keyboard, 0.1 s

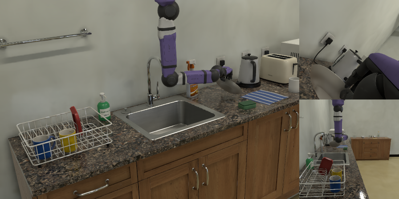R 460 624 2074, 27 83 48, 41 -56 73, 0, tips 18 39 119, 21 52 120, 4 47 122, -12 46 118, -28 50 106. Base. Camera 786, -2 34 94, 100 6 0

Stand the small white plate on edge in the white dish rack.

> r13 k1 thumb 0 -1 1 index 0 -1 0
